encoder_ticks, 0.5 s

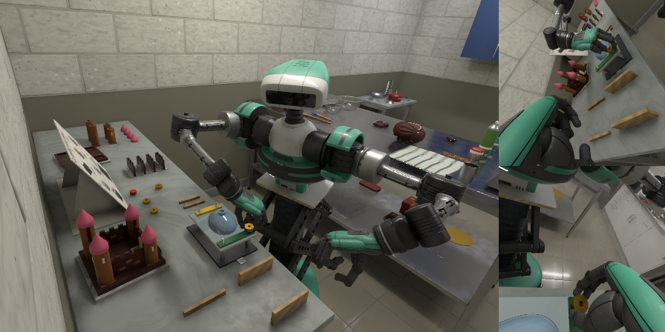R joints 108 18 -96 88 132 -74 -71, 400 70 94, 0 -2 -100, -71 71 -1, 20, tips 17 29 124, 25 63 126, 6 67 125, -10 40 60, -21 40 54. L joints 101 82 -78 88 133 -74 -87, 518 365 188, 39 -13 -91, -4 99 -16, 16, tips 17 -26 107, 17 -69 108, 6 -44 74, -10 -40 66, -21 -39 60. Torso joints 205. Base. Camera 988 482 658, -72 -53 -45, -61 79 7
3275,2255,951,3054,3552,1211,1237,20,17,29,124,25,63,126,6,67,125,-10,40,60,-21,40,54,3200,2976,1159,3055,3556,1201,1053,16,17,-26,107,17,-69,108,6,-44,74,-10,-40,66,-21,-39,60,205,0,0,2048

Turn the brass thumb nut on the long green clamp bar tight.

3505,2360,740,3341,3326,1651,1995,6,15,43,120,23,54,123,6,57,122,-10,41,57,-21,41,51,3201,2973,1159,3051,3555,1200,1054,16,17,-25,107,17,-69,108,6,-44,74,-10,-40,66,-21,-39,59,205,0,0,2048
